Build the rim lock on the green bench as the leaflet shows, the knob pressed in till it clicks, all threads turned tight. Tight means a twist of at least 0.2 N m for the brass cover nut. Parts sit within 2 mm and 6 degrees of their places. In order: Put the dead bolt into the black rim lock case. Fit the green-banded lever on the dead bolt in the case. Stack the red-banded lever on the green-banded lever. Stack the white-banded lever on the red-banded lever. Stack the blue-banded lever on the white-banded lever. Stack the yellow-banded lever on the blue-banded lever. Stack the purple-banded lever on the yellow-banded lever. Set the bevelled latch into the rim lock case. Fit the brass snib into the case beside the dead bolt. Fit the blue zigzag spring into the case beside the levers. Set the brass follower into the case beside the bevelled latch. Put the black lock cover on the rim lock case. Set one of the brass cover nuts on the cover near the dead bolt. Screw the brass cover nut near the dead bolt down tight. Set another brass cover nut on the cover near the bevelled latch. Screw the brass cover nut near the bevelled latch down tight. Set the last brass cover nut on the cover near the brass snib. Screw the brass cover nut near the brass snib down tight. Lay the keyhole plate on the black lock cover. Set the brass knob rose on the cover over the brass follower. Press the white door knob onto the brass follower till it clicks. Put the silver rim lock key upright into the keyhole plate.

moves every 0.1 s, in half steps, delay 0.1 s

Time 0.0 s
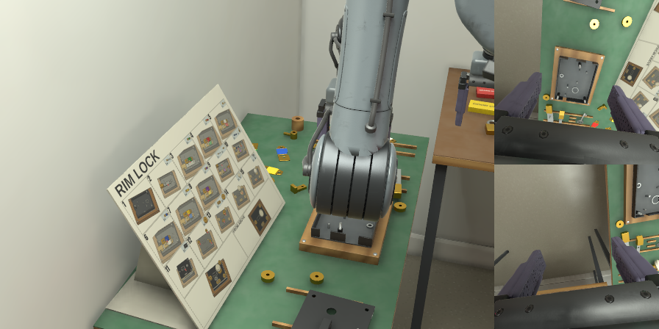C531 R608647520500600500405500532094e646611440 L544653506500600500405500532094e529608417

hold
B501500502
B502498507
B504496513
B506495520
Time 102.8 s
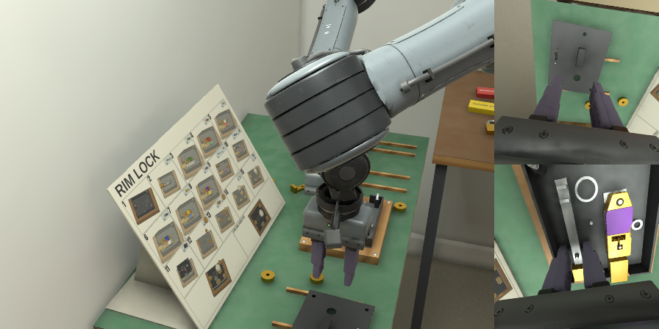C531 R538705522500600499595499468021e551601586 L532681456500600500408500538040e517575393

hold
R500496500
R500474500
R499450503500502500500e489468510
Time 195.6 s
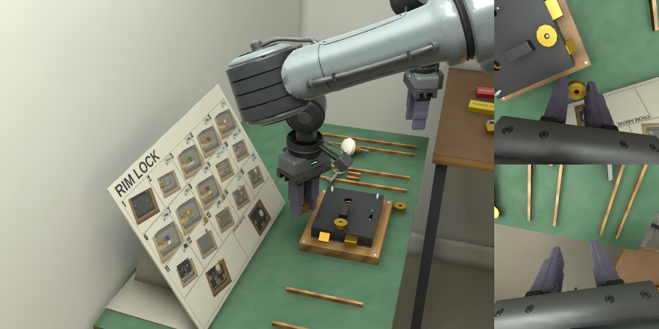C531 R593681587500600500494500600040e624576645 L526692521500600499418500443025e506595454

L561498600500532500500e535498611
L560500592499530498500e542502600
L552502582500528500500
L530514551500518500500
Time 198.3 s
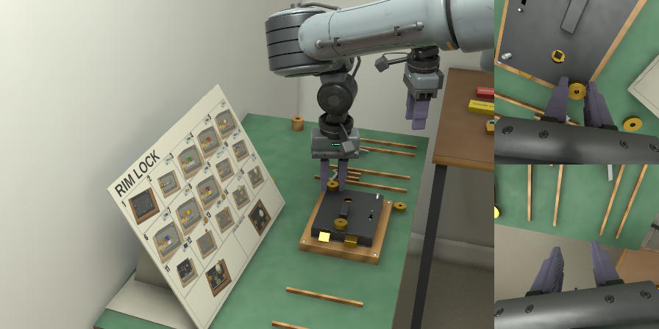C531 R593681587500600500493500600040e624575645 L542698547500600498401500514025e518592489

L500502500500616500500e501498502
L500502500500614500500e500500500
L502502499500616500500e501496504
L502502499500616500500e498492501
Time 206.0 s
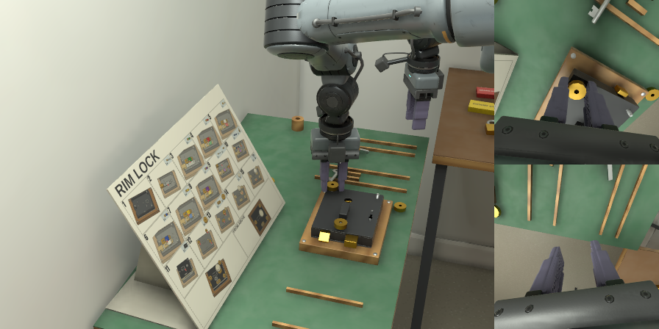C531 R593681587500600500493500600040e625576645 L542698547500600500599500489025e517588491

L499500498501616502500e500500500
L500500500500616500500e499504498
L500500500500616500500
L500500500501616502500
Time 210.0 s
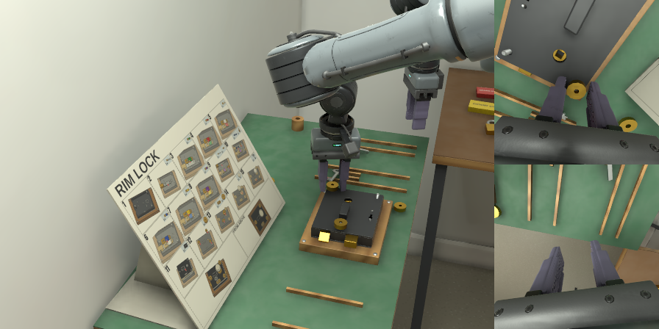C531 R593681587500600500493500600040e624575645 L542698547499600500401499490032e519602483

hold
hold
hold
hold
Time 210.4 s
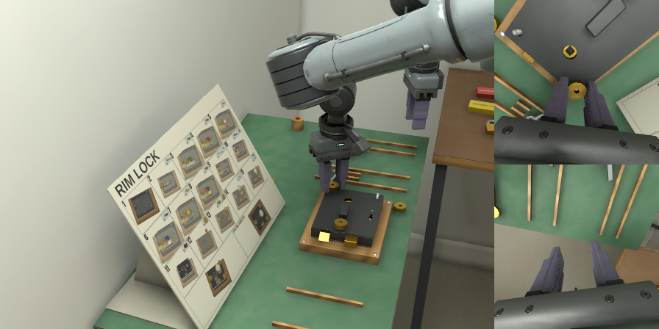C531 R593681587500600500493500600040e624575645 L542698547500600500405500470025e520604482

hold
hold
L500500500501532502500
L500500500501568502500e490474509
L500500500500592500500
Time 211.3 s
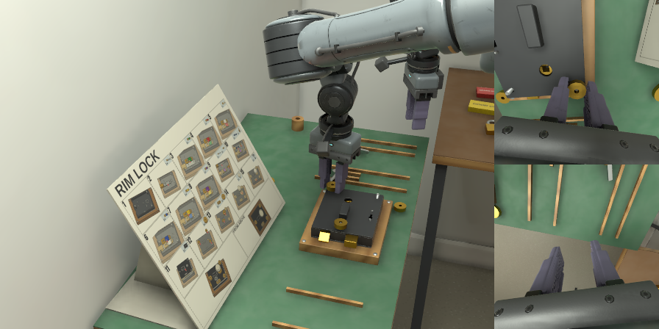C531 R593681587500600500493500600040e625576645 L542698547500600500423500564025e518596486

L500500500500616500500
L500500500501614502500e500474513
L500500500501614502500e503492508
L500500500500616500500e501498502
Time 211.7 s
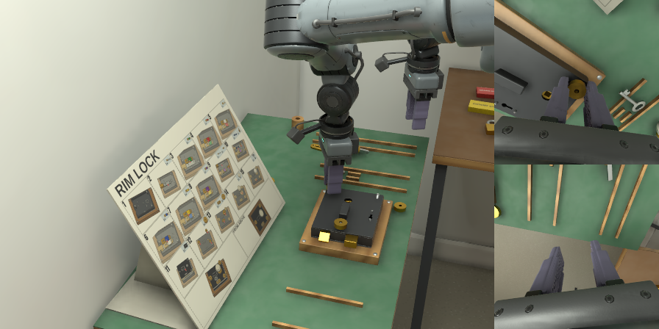C531 R593681587500600500493500600040e624576645 L542698547500600500501500600025e517588491

L500500500500616500500e500500500
L500500500500616500500e500500500
L500500500500616500500e500500500
L500500500500616500500e500502500
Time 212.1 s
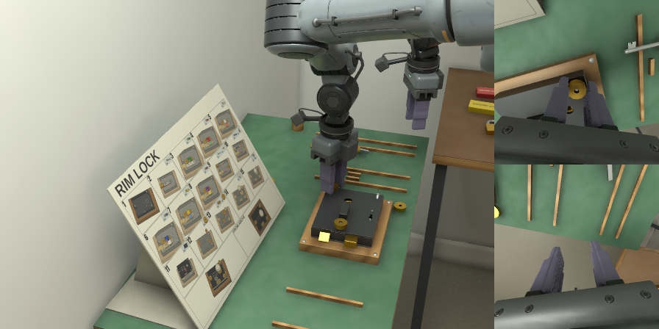C531 R593681587500600500493500600040e624575645 L542698547500600500579500562025e517587491

L500500500500616500500e499502496
L500500500500616500500e501498502
L500500500500616500500e501496502
L500500500500616500500e500500500
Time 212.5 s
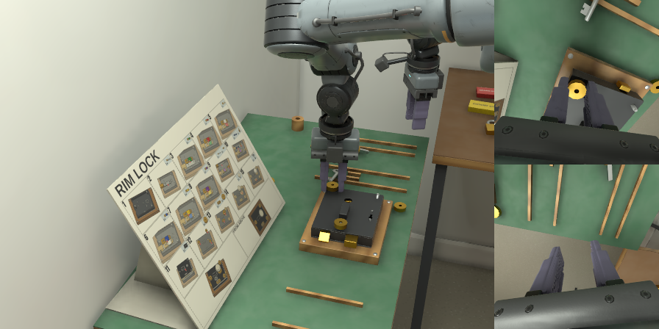C531 R593681587500600500493500600040e624575645 L542698547500600500597500477025e517587491

L500500500500616500500e499504498
L500500500500616500500e500500500
L500500500500616500500e501492504
L500500500500616500500
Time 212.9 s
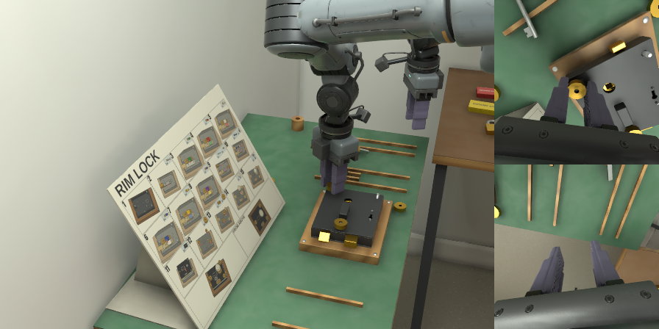C531 R593681587500600500494500600040e625576645 L542698547500600500543500410025e517587491

L500500500500612500500
L500500500500598500500
L503500501501580502510e523438545
L500500500500546500507e525440544
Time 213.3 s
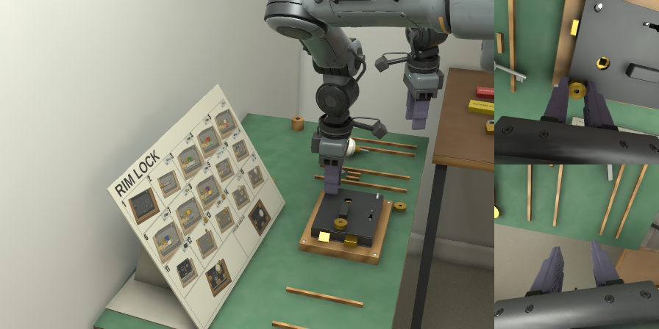C531 R593681587500600500493500600040e624575645 L542698547500600500466500406025e519581495

L500500500500514500500
hold
hold
hold
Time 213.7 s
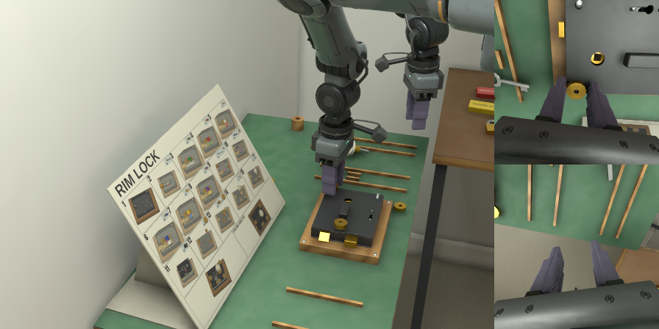C531 R593681587500600500493500600040e624575645 L542698547500600500454500411032e522573501

L500500500500494500500
L500500500500468500500e483534474
L500498500500436500500e475562458
L499500498500408500500
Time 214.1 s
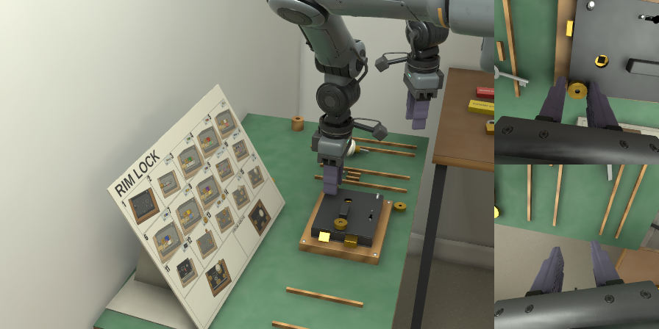C531 R593681587500600500493500600040e624576645 L542698547500600500470500404032e520576499

L500500500500392500500e489562460
L500500500500386500500
L499502498500384500500
L500500500500386500500
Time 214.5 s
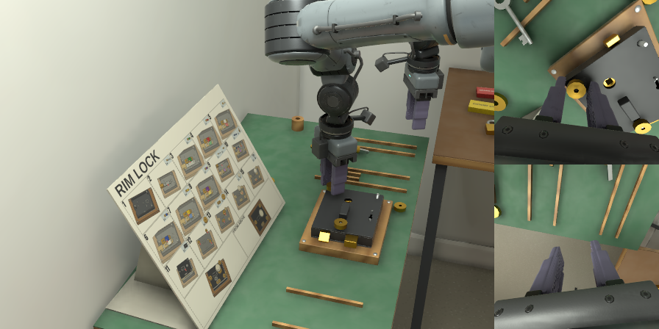C531 R593681587500600500493500600040e624575645 L542698547500600500550500414032e517589490

L500500500500386500500
L500500500500384500500
L500500500500384500500
L501500502500386500500
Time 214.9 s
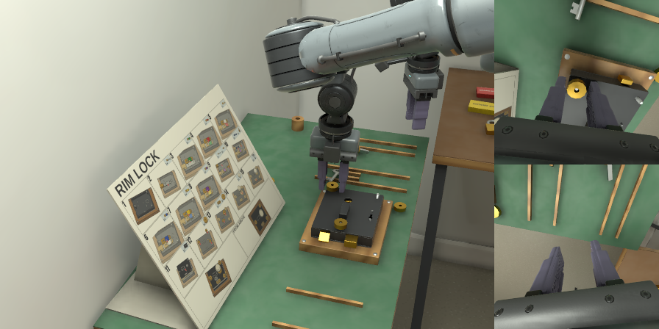C531 R593681587500600500493500600040e624575645 L542698547500600500599500485032e518598485

L500500500500384500500e508524491
L500502500500384500500e503510497
L500500500500384500500e501500502
L501500502500384500500e502504499
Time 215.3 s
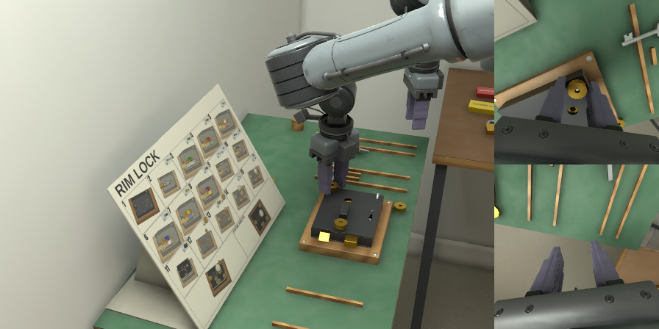C531 R593681587500600500493500600040e624575645 L542698547500600500574500568032e519603482

L500500500500386500500e501500502
L502500499500384500500e500500500
L500498500500384500500e501500502
L500500500500384500500e499496503
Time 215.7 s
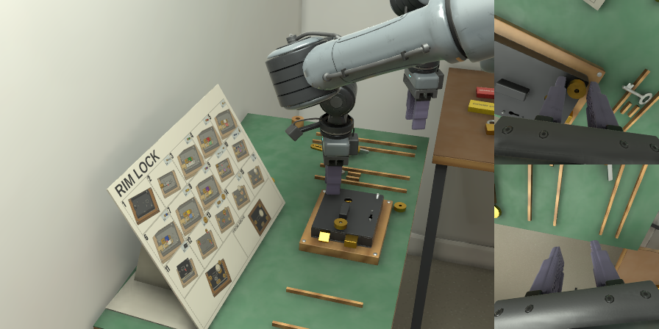C531 R593681587500600500493500600040e624575645 L542698547500600500494500600032e519604482

L500500500500384500500e502504499
L500500500500386500500e502504499
L500502500500386500500e500498500
L500500500500384500500e500500500
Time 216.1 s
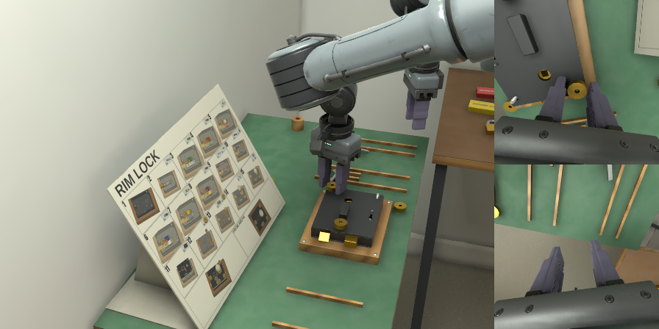C531 R593681587500600500493500600040e624575645 L542698547500600500419500558032e520604482

L500500500500386500500e499496503
L500500500500400500500e496488506
L501498502500422500468
L500500500500456500500
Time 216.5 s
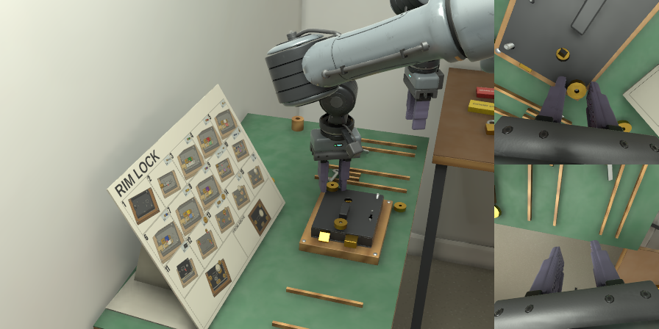C531 R593681587500600500493500600040e624576645 L542698547499600500402499482032e519603483

L499502498500484500500
hold
hold
hold
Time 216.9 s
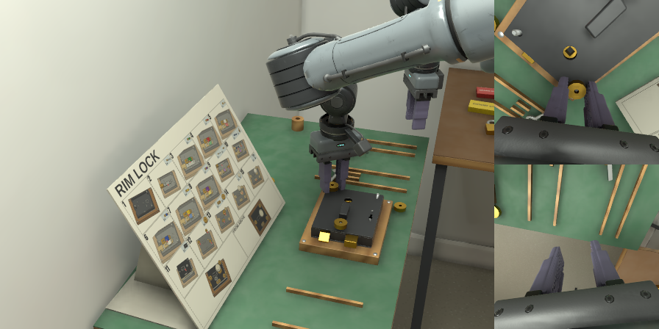C531 R593681587500600500493500600040e624576645 L542698547500600500405500469025e520604482

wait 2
L500500500500534500500e496486506
L500500500500570500500
L500500500500592500500
L500500500500606500500e491462518
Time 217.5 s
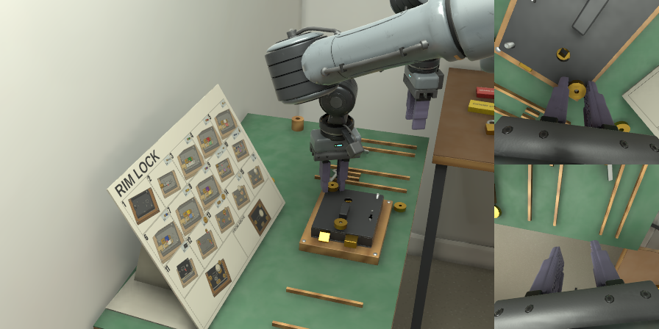C531 R593681587500600500493500600040e624575645 L542698547500600500400500495025e519601483

L500500500500614500500
L500500500500616500500
L500500500500616500500
L500500500500616500500e501456527
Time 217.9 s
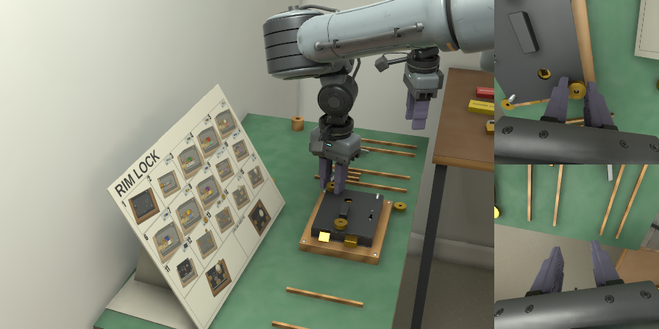C531 R593681587500600500493500600040e624575645 L542698547500600500431500572025e517593487

L500500500500616500500e502472520
L500500500501616502500e503494508
L500500500501616502500e501500502
L502500499500616500500e500500500
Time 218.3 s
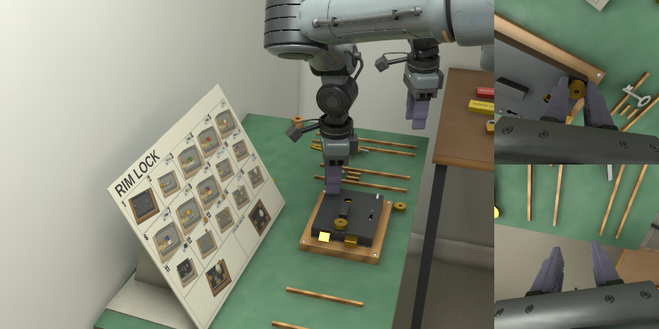C531 R593681587500600500493500600040e624575645 L542698547500600500513500599025e517587491

L502500499500616500500e501498502
L502500499500616500500e501500502
L500500500500616500500e499504498
L500500500500614500500e499502496
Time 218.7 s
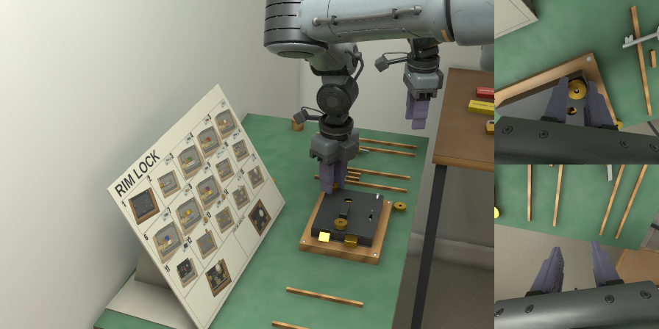C531 R593681587500600500493500600040e624575645 L542698547500600500585500552025e517587491

L499500498500614500500e501496502
L499500498501616502500e501498504
L499500498501618502500e500502500
L499500498500616500500e499504498
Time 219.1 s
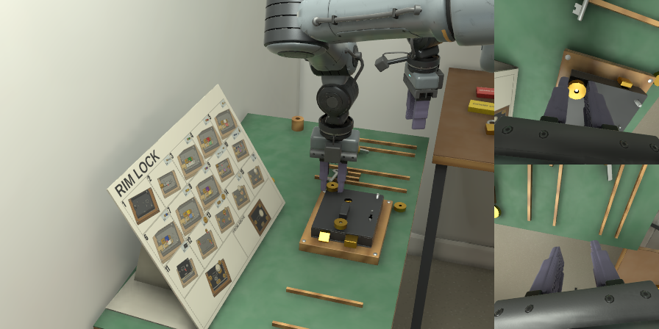C531 R593681587500600500493500600040e624575645 L542698547500600500594500467025e518587491

L499500498500616500500e500500500
L500500500500616500500e502492506
L500500500501616502500
L500500500501612502500
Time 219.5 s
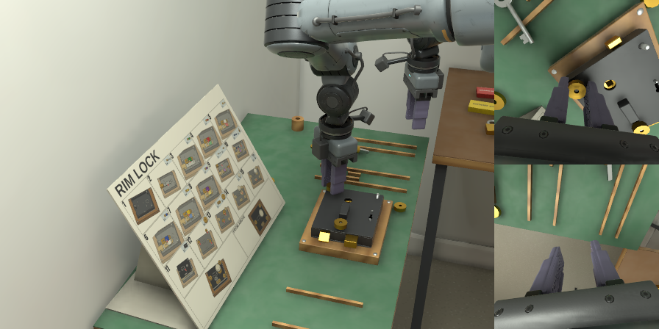C531 R593681587500600500493500600040e624575645 L542698547500600500533500406025e518587491

L500500500500598500500
L501500502500578500510e523436545
L500500500500546500507
Le509480514
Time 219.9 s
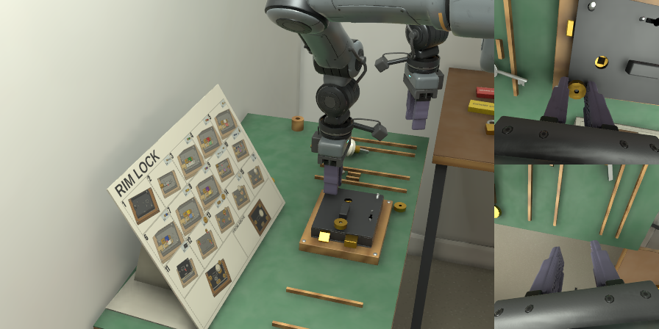C531 R593681586500600500493500600040e624575645 L542698547500600500460500408025e521576499

hold
L500498500500494500500
L501498502500470500500e487526481
L501498502500440500500e479556463
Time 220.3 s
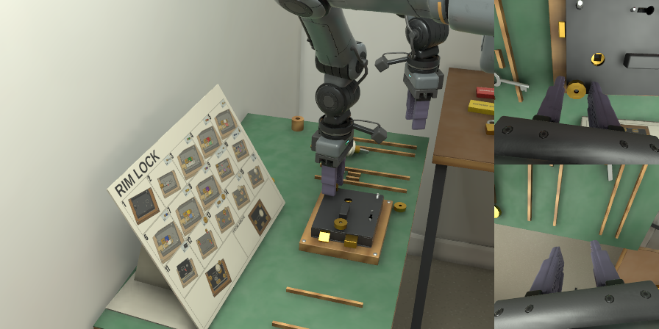C531 R593681587500600500493500600040e624576645 L542698547500600500456500410035e521573500

L499500498500414500500
L497500499500398500500e487560462
L500502500500392500500e491564461
L499502498500392500500
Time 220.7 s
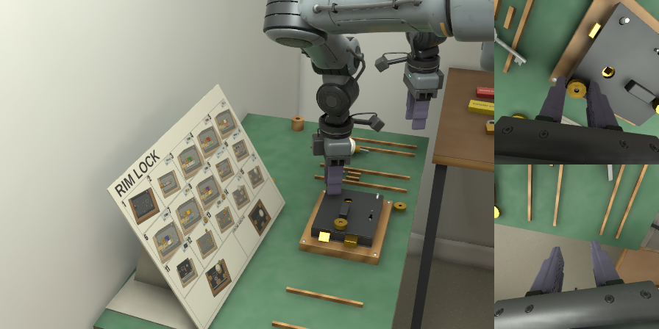C531 R593681587500600500493500600040e624575645 L542698547500600500515500401032e518585492

L500500500500392500500
L500500500500390500500
L500500500500392500500
L500500500500392500500
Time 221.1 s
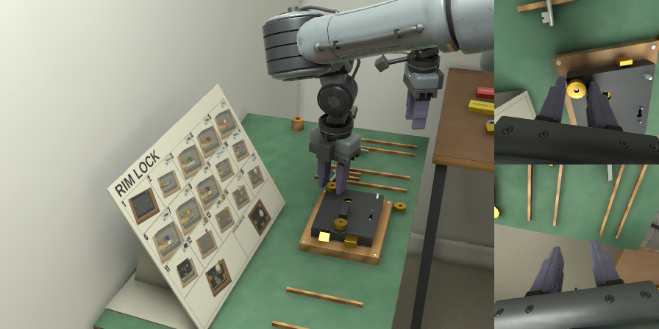C531 R593681587500600500494500600040e625576645 L542698547500600500584500446032e517596486

L501500502500390500500
L501500502500390500500e510526491
L500502500500390500500e503508497
L498500501500390500500e501498502
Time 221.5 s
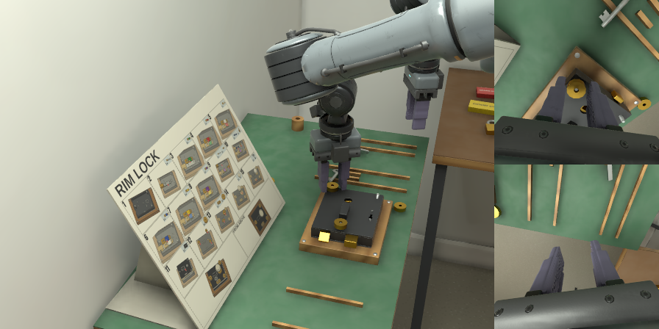C531 R593681587500600500493500600040e624575645 L542698547500600500596500527032e519603483

L500500500500392500500e501500502
L500500500500392500500e501502502
L500500500500390500500e500500500
L500500500500394500500e500500500
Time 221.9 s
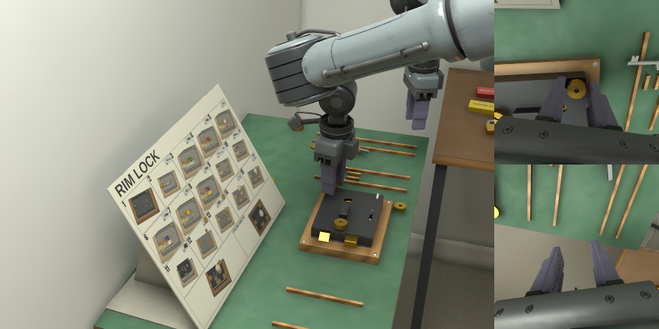C531 R593681587500600500493500600040e624576645 L542698547500600500544500590032e519603483

L500500500500408500500e500500500
L499500498500426500468e501500502
L500500500500458500500
L500500500499486498500
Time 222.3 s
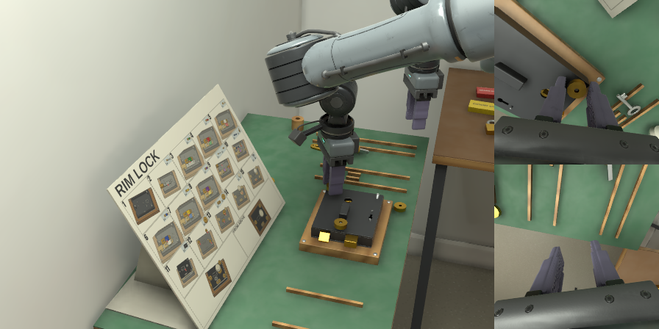C531 R593681587500600500493500600040e624575645 L542698547500600500475499597032e519603483

hold
hold
hold
hold
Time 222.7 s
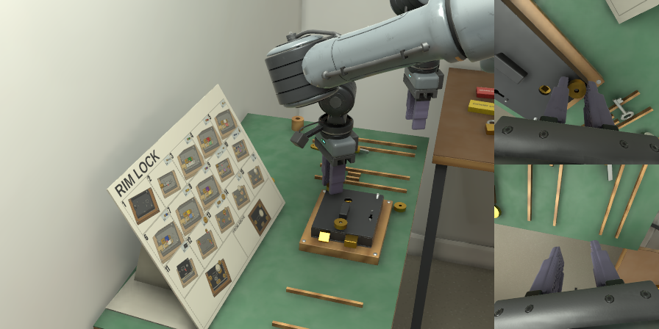C531 R593681587500600500493500600040e624575645 L542698547500600500469500595025e519603482

hold
L500500500501538502500
L500500500501576502500
L500500500500598500500
L500500500500610500500e492460521
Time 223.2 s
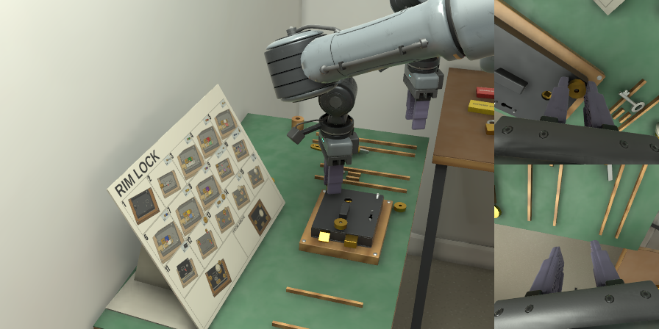C531 R593681587500600500493500600040e624575645 L542698547500600500498500600025e519601484

L500500500500614500500
L500500500500616500500
L500500500500616500500
L500500500501616502500
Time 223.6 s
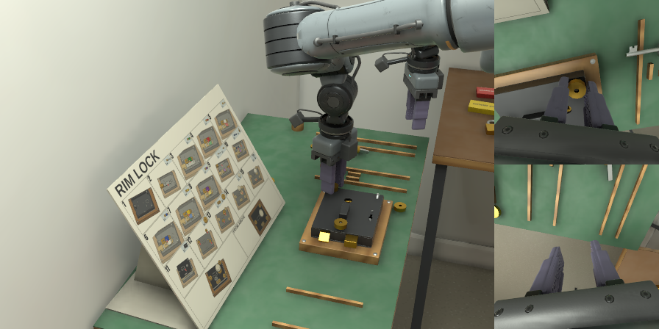C531 R593681587500600500493500600040e624576645 L542698547500600500575500566025e517592488

L500500500501614502500e503480514
L500500500500616500500e501496502
L500500500500616500500e499502498
L500500500500616500500e500502500
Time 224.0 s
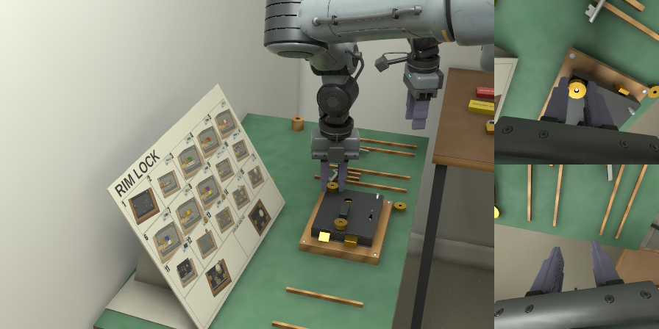C531 R593681587500600500493500600040e624575645 L542698547500600500599500484025e517587491

L500500500500616500500e500500500
L500500500500616500500e501494504
L500500500500616500500
L500500500500614500500
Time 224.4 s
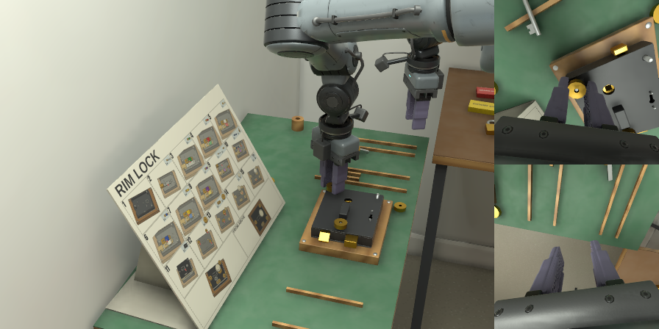C531 R593681587500600500493500600040e624575645 L542698547500600500549500413025e518587491

L500500500501604502500e504482511
L500500500500586500500
L500500500500550500500
hold
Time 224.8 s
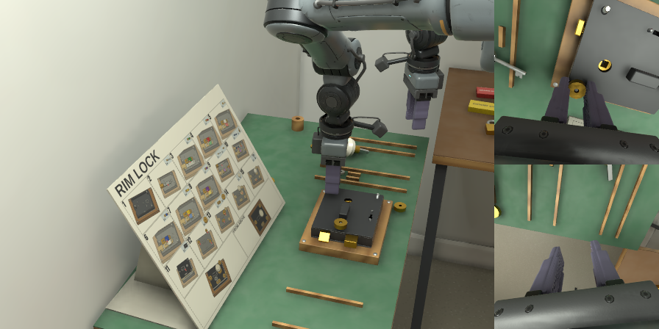C531 R593681587500600500493500600040e624575645 L542698547500600500474500403023e519581495

hold
L500500500500502500510
L500500500500502500509
hold
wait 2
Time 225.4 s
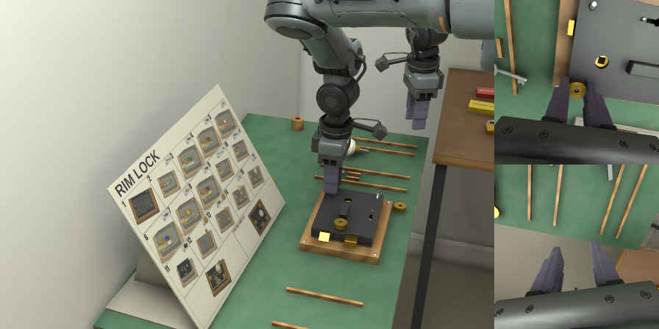C531 R593681587500600500493500600040e624575645 L542698547500600500467500406023e519581495

hold
L500500500500496500500
L500500500500480500500
L500500500500458500500
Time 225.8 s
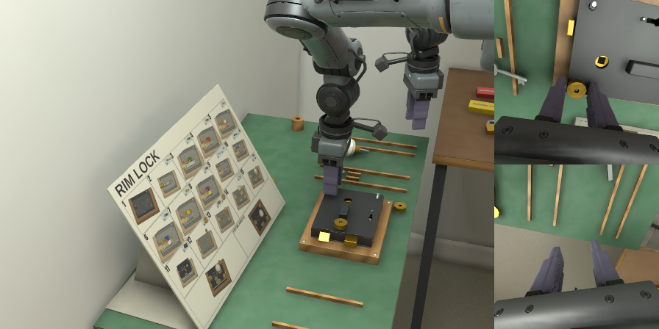C531 R593681587500600500493500600040e624575645 L542698547500600500468500405032e519581495

L500500500500428500500
L500500500500408500500
L500500500500420500500
L500500500500444500468
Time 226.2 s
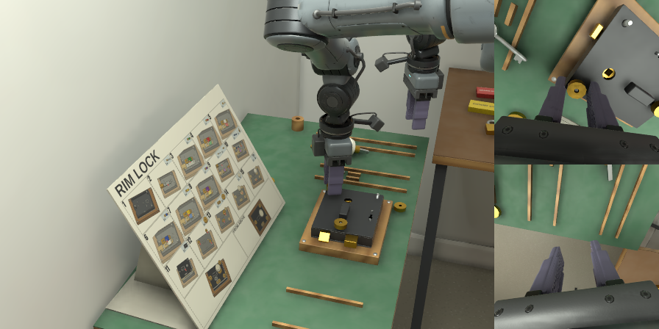C531 R593681587500600500493500600040e624575645 L542698547500600500518500402032e518586492

L500500500500470500500
hold
hold
hold
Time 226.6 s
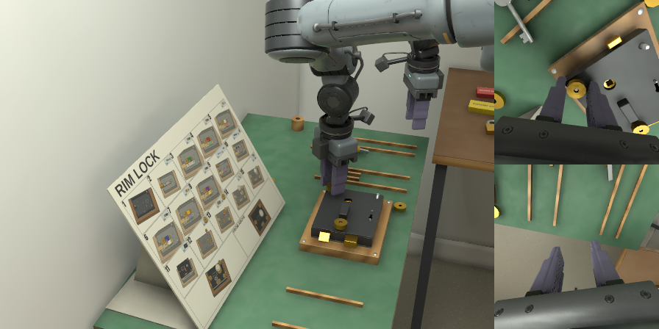C531 R593681587500600500493500600040e624575645 L542698547500600500544500410024e517589490

hold
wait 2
L500500500500530500500
L500500500500554500500
L500500500500540500500
